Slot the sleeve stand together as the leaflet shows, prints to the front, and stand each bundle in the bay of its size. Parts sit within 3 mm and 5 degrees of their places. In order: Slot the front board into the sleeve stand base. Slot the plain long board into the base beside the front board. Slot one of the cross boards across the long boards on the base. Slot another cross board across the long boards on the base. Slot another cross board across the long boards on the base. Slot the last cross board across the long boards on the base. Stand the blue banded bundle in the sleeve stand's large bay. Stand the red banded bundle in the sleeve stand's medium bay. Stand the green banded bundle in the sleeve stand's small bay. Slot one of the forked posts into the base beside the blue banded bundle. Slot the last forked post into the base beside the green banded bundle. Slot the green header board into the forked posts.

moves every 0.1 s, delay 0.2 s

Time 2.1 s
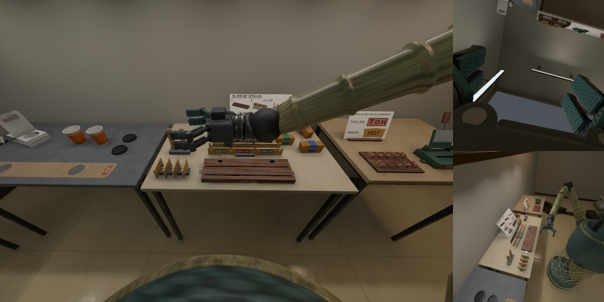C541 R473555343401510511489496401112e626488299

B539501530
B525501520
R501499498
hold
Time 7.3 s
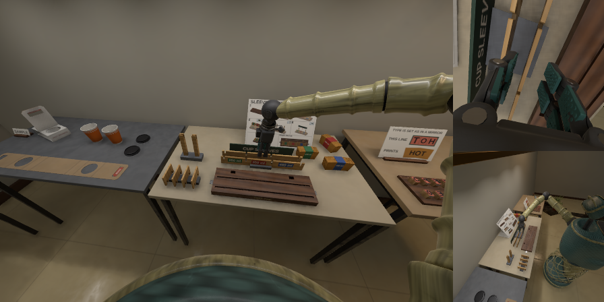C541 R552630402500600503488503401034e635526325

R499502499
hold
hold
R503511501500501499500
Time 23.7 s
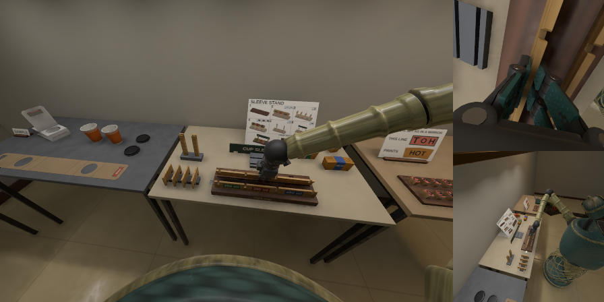C541 R549640368503595532487532406008e640516315

R499500500
R500501500
R500504500
R500505500
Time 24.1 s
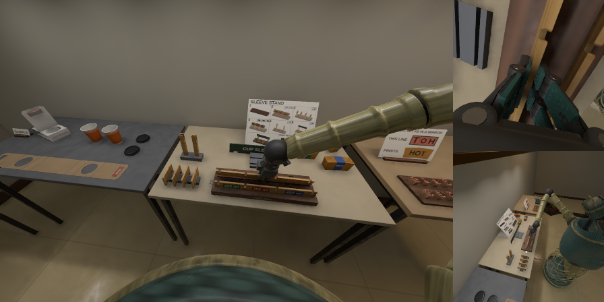C541 R549640368503595532487532406008e640516315

R500504500
R501502499
R502502499
R502502499
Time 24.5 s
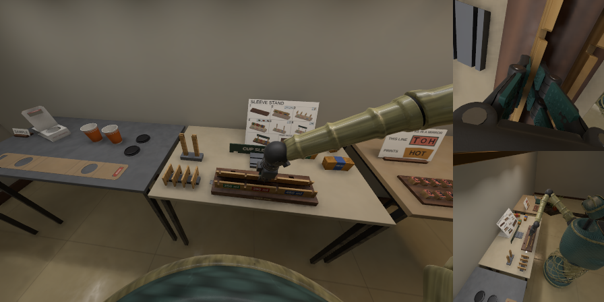C541 R549642368503595532487532406008e640517316

R501503500499500499500
R501503499498500499500
R500502498495500500500
R500502499491500501500
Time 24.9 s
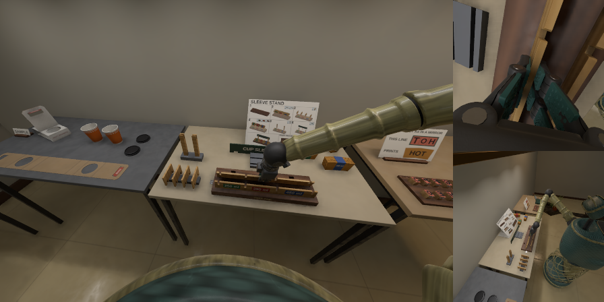C541 R550643368504595531488531406008e639518316

R501502503487500502500
R501504505484500502500
R501505506483500502500
R501504505487500502500
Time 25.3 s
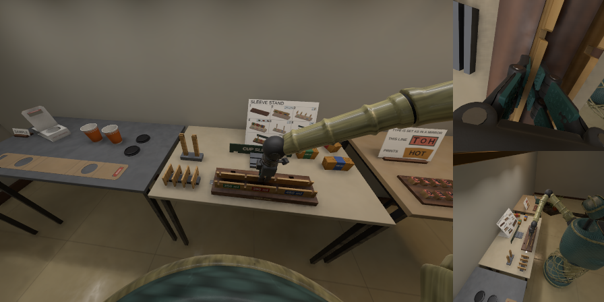C541 R550643369502599516487516402008e638518317

R500502502494500501500
hold
R500502500
hold
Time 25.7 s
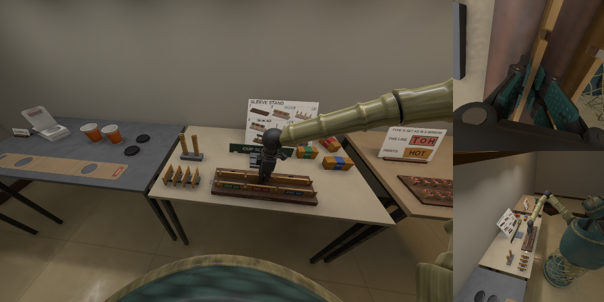C541 R550644370500600500487500401008e638522320

R500500500
hold
hold
hold
R499500500500500500516
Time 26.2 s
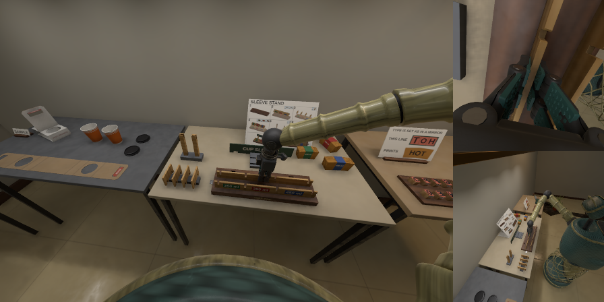C541 R550644370500600500487500401008e638522320

hold
hold
hold
R500496500
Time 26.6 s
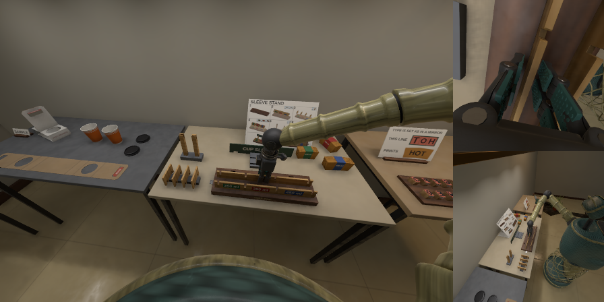C541 R550644370500600500487500401024e638522320

R500486500
R499476500500499499500
R496471500501498499500
R490473500501495499508
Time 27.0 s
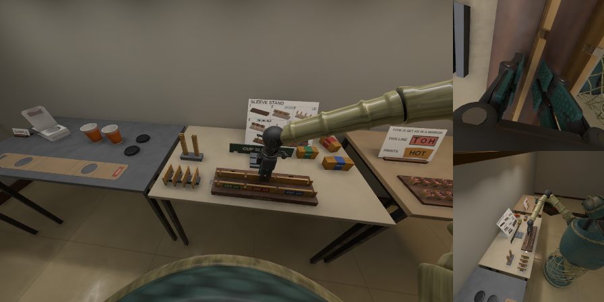C541 R550640370500600500487500401024e638521319

R482481501503491499500
R476490502505487499500
R473494502507486499500
R472496502509485499500
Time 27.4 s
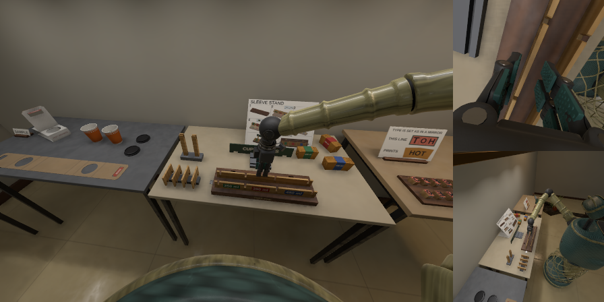C541 R544630370501600504497504400032e636515317

R471498502509485500500
R470498501508484500500
R469498502507483500500
R468498502505483499500
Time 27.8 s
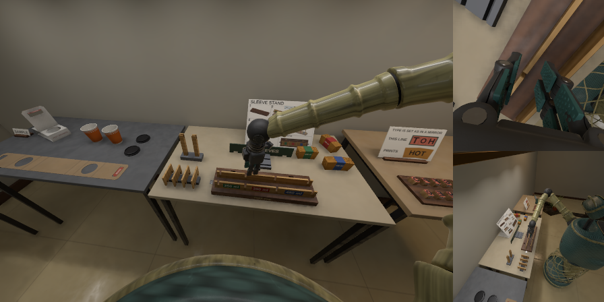C541 R533629371501599515517515403032e628512322

R467498501503483498500
R466499501502483497500
R466499501501483496500
R466498502500483495500
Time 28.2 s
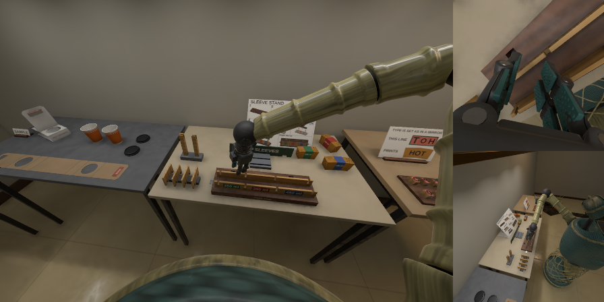C541 R517628372498597523545521413032e618510327

R466498502500482495500
R466498501501482495500
R467499501501483495500
R466498502501483495500
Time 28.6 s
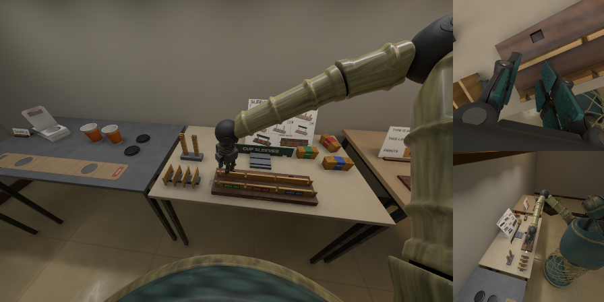C541 R503627373499597523568517429032e604509334

R467498502501483494500
R467498501501483494500
R467498501502483494500
R467499502502484494500
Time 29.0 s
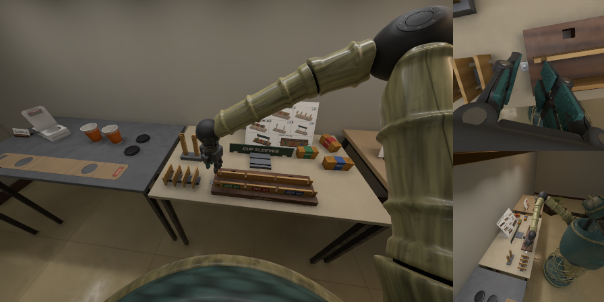C541 R488627373502597524585511449032e590509339

R467499501502484494500
R469500501502484495500
R473502502502486497500
R478505501502488498500
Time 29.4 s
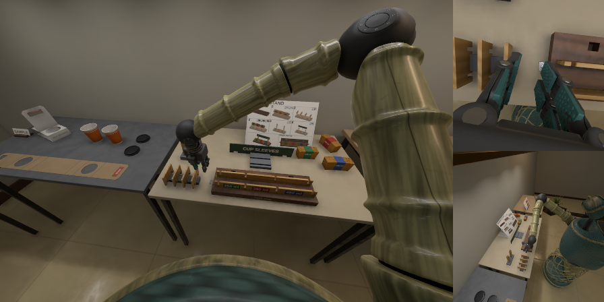C541 R474626374505596527596503472032e575509342

R485508501501492499500
R492508500501496500500
hold
hold
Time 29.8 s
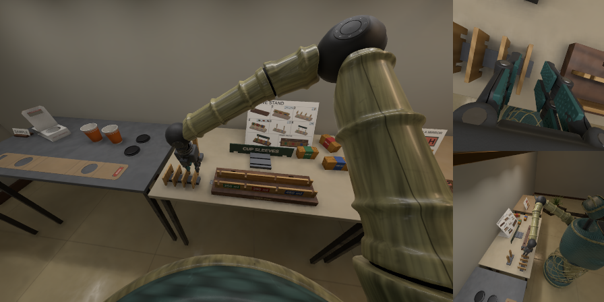C541 R465629375503596529599501487032e566512344

hold
hold
R499511502500500499500
R498522503499500499500
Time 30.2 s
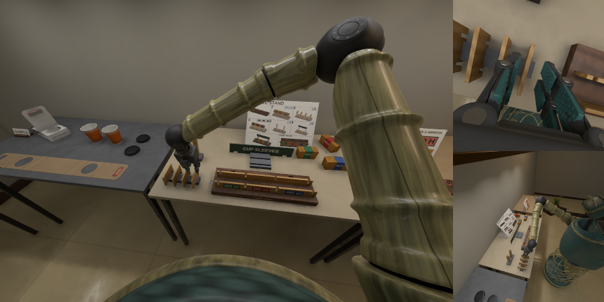C541 R465629375503595530599501487032e565512344

R498527502
R500526501
R500520499
R500513499
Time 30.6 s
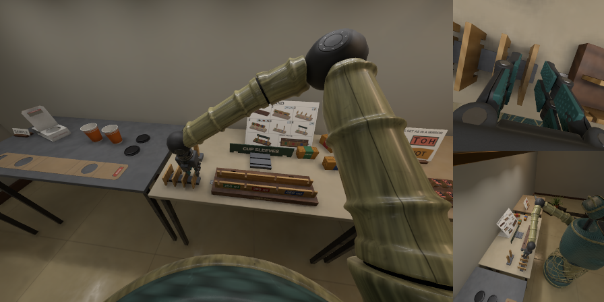C541 R464637375504596529599500487032e563517347

R500507500
hold
hold
R500499500500500500468
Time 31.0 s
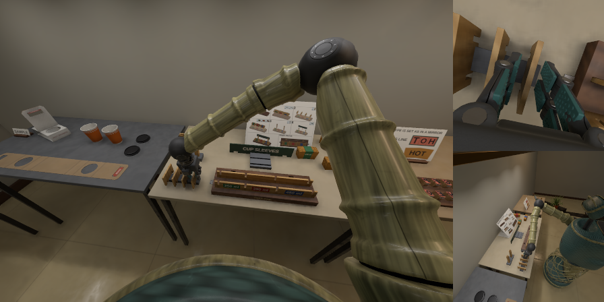C541 R464644375504596529599500487032e561520349

hold
hold
hold
hold
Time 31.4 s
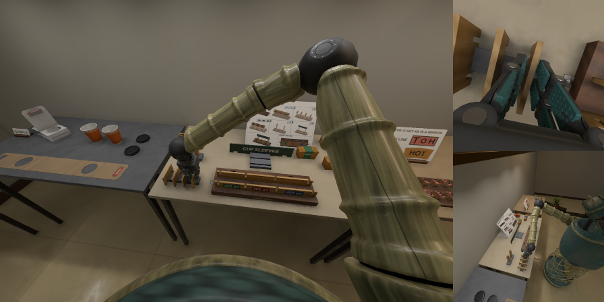C541 R464644376504596529599500487008e561520349

hold
R500498499
R500489499
R500480500
R500474500
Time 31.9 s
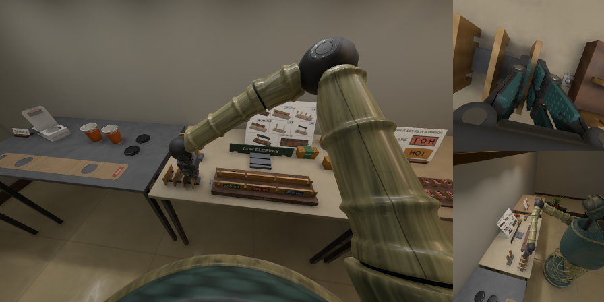C541 R464643375504596529599500487007e561520349

R500473500
R500474500
R501475500
R505475499
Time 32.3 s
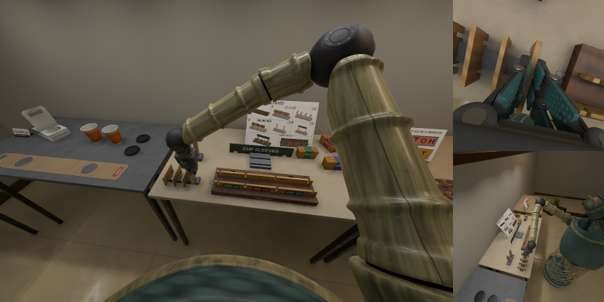C541 R464632375504596529599500487007e564515346

R512477498
R524483497
R535490495
R544495494
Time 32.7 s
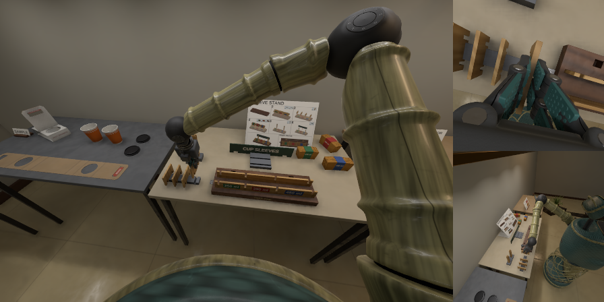C541 R468622375504596529599500487007e569509342

R548497493
R550499493
R552500493
R553500493
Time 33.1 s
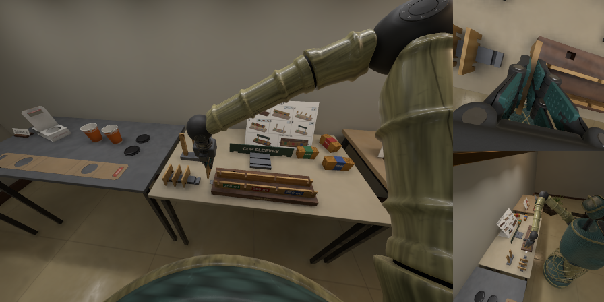C541 R488620372503596529599501487007e586506337

R552499492
R552500492
R552500493501500499500
R553500493
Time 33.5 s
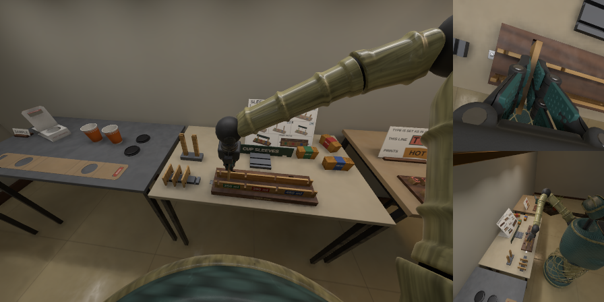C541 R508620369503596529599501487007e608505329

R552499493
R552499493
R552500492e549513465
R553500493
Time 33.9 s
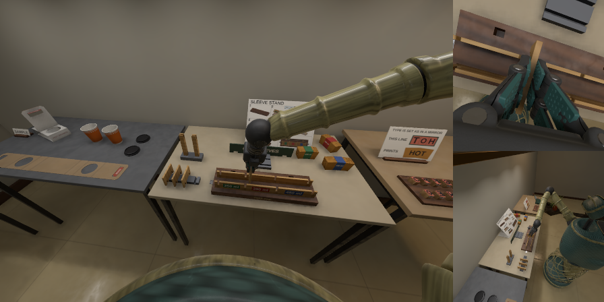C541 R534620366503595530599501488007e629506316

R553500493
R552499493500500500500
R551499493
R552499493
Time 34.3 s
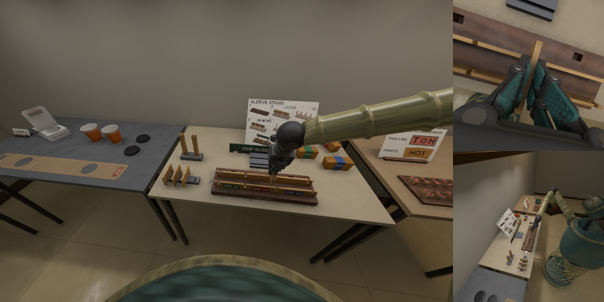C541 R557620362503595530599501488007e651512300

R552500493e537527453
R551500493e535530452
R550501493e531531453
R545503494e525530459
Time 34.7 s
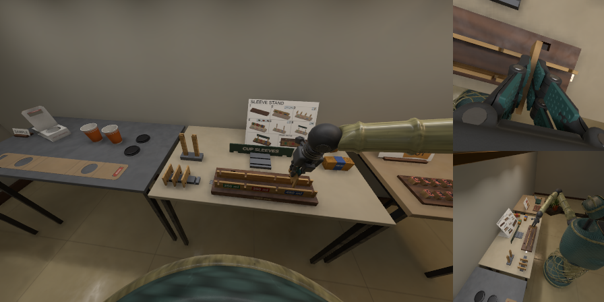C541 R580620359502595530599502488007e669523279

R538505496
R525508498
R513508499
R505505500
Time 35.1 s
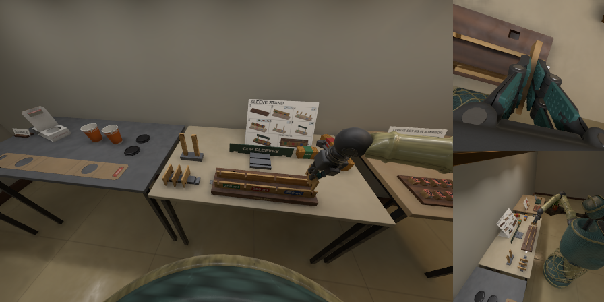C541 R598622357502595530599502488007e681537260

R501501500
hold
hold
R499503500
R499507499499500501500
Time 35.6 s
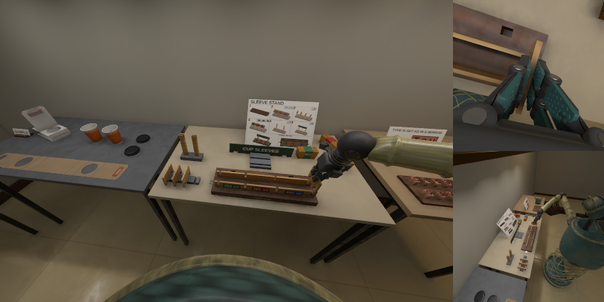C541 R601624356503595530599501488007e682540257

R499508499
R500508500
R499510500
R499512499
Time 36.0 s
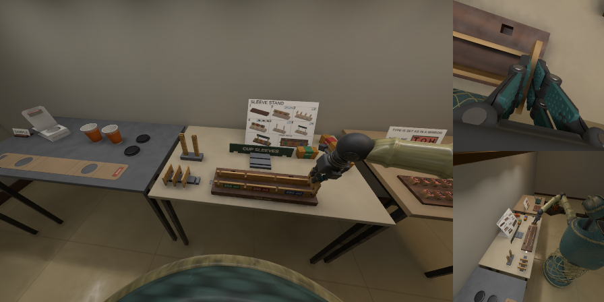C541 R601626356502596529599502488007e682540258

R499514499
R500515500
R500514501
R499512500
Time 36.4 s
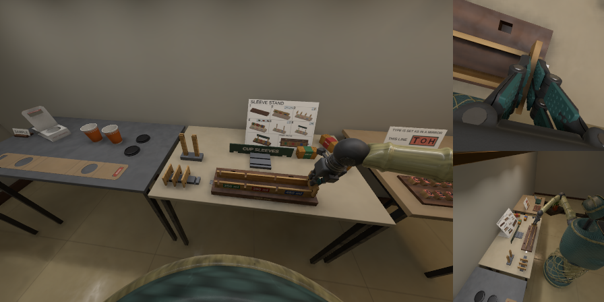C541 R601632356502596529599502488007e682541260

R499509499
R499506500
hold
hold
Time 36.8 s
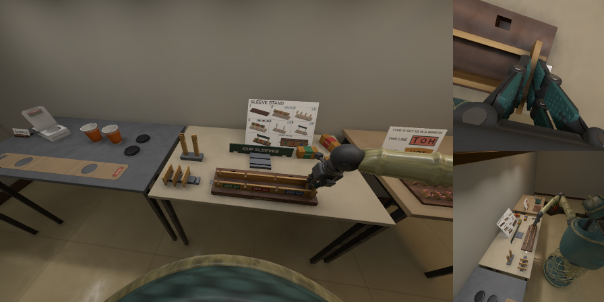C541 R601638356502596529599502488007e682542262

R500500500
hold
hold
hold
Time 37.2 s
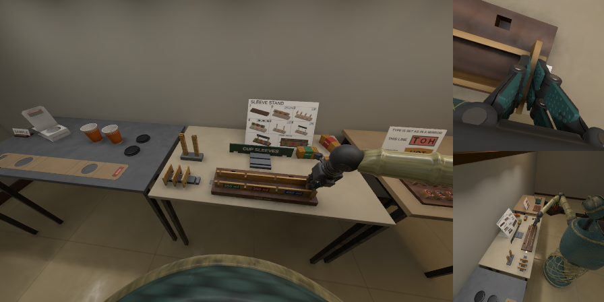C541 R601638356502596529599501488007e682542262

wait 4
R499500500500500500516
hold
hold
hold
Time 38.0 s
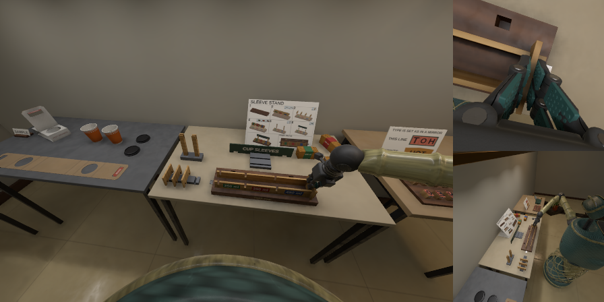C541 R601638356502596529599502488009e682542262

R500497500
R500488500
R499479500
R495473500
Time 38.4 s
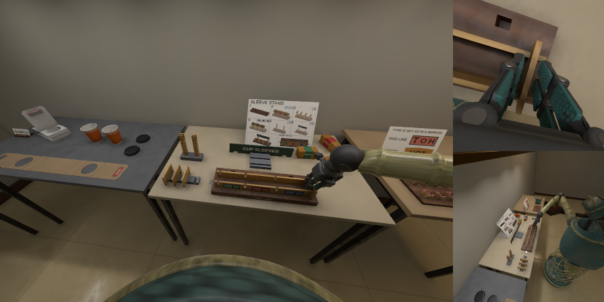C541 R601637356502596529599502488023e682542261

R488473501500500500509
R474481504
R461490506
R453496507e474469545
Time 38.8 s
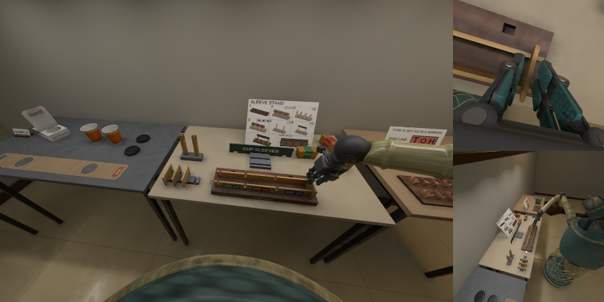C541 R599628356502596529599502488023e681538260

R450499507e470472549
R449501507500500500500e466475550
R448502507
R447502507
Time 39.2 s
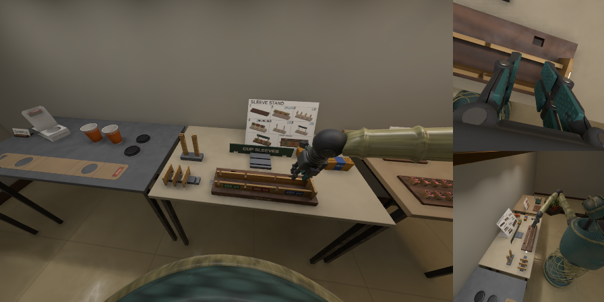C541 R580624359502596529599501487032e670525278

R447502507
R448502507
R448502507e459491542
R447502507
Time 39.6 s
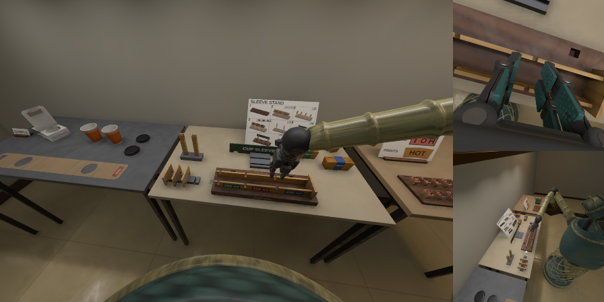C541 R557625362503596529599501487032e652514300

R447502508
R447501508
R448501507
R448502507501500501500e455500529
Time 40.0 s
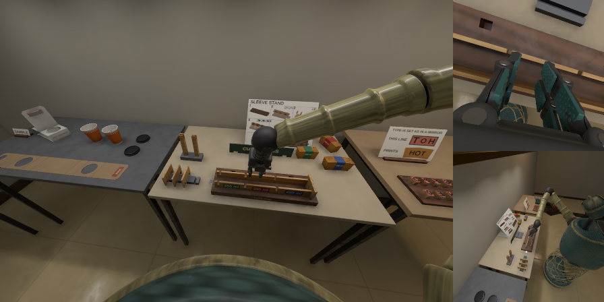C541 R534626365503596529599501487032e631510318

R448502508
R448502507
R448502507
R448502507
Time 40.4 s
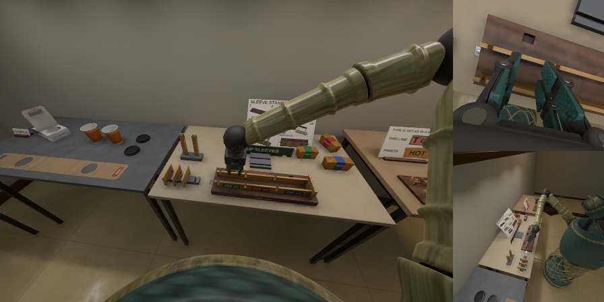C541 R511627369503595530599501487032e610509331

R448502508
R448501508501500500500
R448502507
R448502507
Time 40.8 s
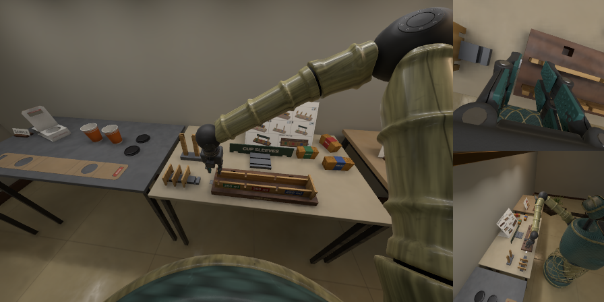C541 R488628372503595530599501487032e588510340

R450502507500500500500
R456501506
R464501505501500500500
R474501504
